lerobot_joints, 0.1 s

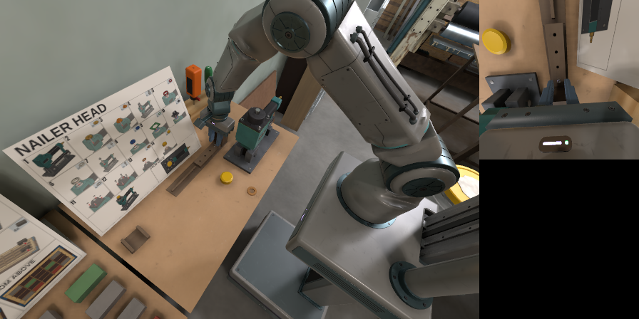R joints -23 52 -28 106 44 33 53, 552 19 48, -1 0 -100, 100 7 -1, 21. Torso joints 594. Base. Camera 253 453 650, 24 -56 -79, -81 -57 16
{"j1.pos": -23.5, "j2.pos": 52.3, "j3.pos": -28.0, "j4.pos": 106.2, "j5.pos": 43.5, "j6.pos": 33.1, "j7.pos": 53.1, "grip.pos": 19, "t1.pos": 594.4, "forward.pos": 0.0, "left.pos": 0.0, "turn_left.pos": 0.0}

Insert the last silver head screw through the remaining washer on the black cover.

{"j1.pos": -22.7, "j2.pos": 53.7, "j3.pos": -26.8, "j4.pos": 105.9, "j5.pos": 44.3, "j6.pos": 31.8, "j7.pos": 52.5, "grip.pos": 19, "t1.pos": 594.3, "forward.pos": 0.0, "left.pos": 0.1, "turn_left.pos": 0.0}
